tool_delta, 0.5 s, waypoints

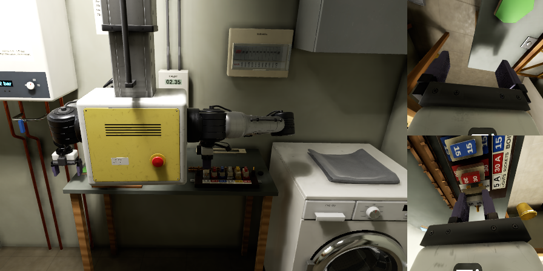R 28 616 1170, 0 100 -1, 2 -1 -100, 29. L -612 643 1120, 0 100 0, 100 0 6, 94. Base. Camera 698, 1 37 93, 100 -2 0

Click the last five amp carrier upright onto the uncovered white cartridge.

R499499511500500500491 B500500500
